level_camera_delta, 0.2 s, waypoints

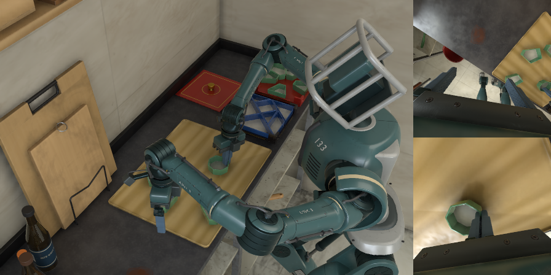R 69 1278 1307, -8 100 -6, 80 10 59, 2. L -112 1030 864, 0 100 0, 12 0 99, 110. Base. Camera 1301, 0 66 75, 100 0 0

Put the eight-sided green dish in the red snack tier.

R500495500500500500498
